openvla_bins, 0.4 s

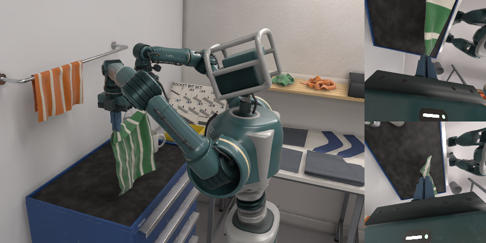R -151 -67 1464, -2 93 37, 92 16 -35, 2. L -230 21 1296, -1 93 37, 93 15 -34, 3. Base. Camera 973, 2 -93 -37

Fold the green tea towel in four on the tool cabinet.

128 127 127 128 128 128 0 128 127 127 128 128 128 13 128 128 128
